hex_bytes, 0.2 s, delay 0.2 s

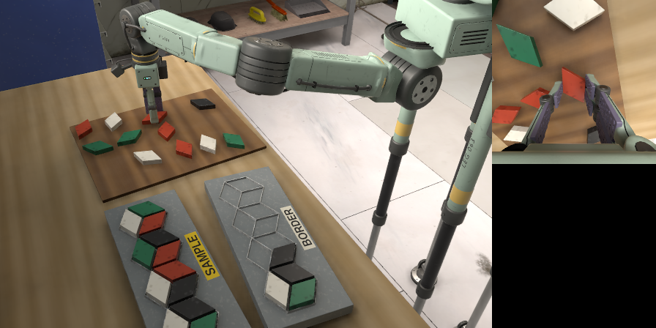R -241 676 1048, 0 100 0, -14 0 99, 37. Camera 712, 0 63 78, 100 0 0

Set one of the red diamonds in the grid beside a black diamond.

7786E76D17E78028A0FF2
